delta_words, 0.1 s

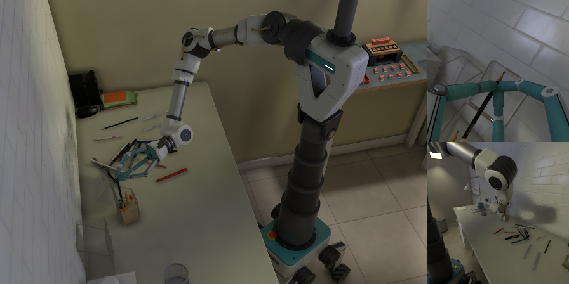R -321 1316 1090, -70 0 -72, -72 1 70, 0, tips 0 -8 199, 4 4 199, -5 4 199. Base. Camera 1554, 0 72 69, 100 0 0

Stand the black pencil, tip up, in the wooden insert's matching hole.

R left 1 down 24 tipaway 0 close 1t500507498i492494496m509494496 B500500500
